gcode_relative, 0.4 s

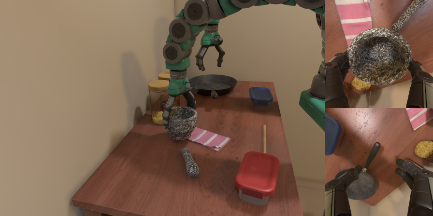R 533 -324 221, 0 0 -100, 87 49 0, 75, tips 0 -47 146, 12 45 146, -12 45 147. L 661 -35 112, 1 0 -100, 64 77 1, 120, tips 0 71 146, 12 -66 146, -12 -66 146. Camera 607 798 520, 13 -90 -41, -99 -11 -6

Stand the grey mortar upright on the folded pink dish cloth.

T1 G91 G1 X-0.2 Y-0.4 Z0.0 A0.0 B0.0 C0.0 S75.1
T2 G91 G1 X-63.8 Y-22.3 Z-13.5 A0.0 B0.0 C0.0 S105.1
